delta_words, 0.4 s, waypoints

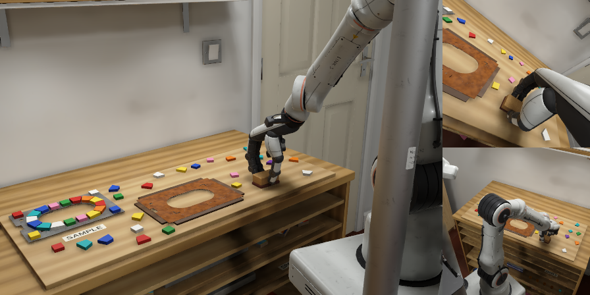R 122 508 1204, 1 100 1, -57 0 82, 34, tips 22 40 176, 34 95 178, 9 95 177, -14 58 83, -30 58 75. Base. Camera 550, 0 33 94, 100 1 0

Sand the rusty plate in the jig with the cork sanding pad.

R left 5 up 22 near 4 tipnear 1 cw 4 close 15t503528492i498486496m500486495r499503497l500502497 B500500500
